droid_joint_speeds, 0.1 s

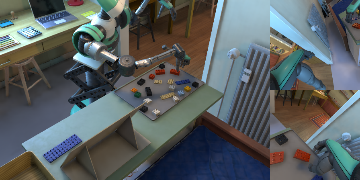R joints 92 17 -76 70 95 -64 -31, 588 62 62, 0 -1 -100, 19 98 -1, 42, tips 15 18 124, 24 75 125, 6 75 125, -10 40 66, -21 39 59. L joints 7 56 56 129 75 -111 10, 361 436 214, 0 0 -100, -100 0 0, 96, tips 15 12 123, 21 -106 124, 4 -106 125, -13 -107 122, -28 -104 102. Torso joints 169. Base. Camera 876 -1442 1115, -29 71 -64, 92 38 1

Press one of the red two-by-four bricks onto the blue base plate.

[0.00, 0.01, 0.00, 0.01, 0.00, 0.00, 0.01, 0.56, 0.000, 0.000, 0.000, 0.000, 0.000, 0.000, 0.000, 0.000, 0.000, 0.000, 0.000, 0.000, 0.000, 0.000, 0.000, 0.00, 0.00, 0.01, 0.01, 0.00, -0.01, 0.00, 0.00, 0.000, 0.000, 0.000, 0.000, 0.000, 0.000, 0.000, 0.000, 0.000, 0.000, 0.000, 0.000, 0.000, 0.000, 0.000, 0.000, 0.000, 0.000, 0.00]
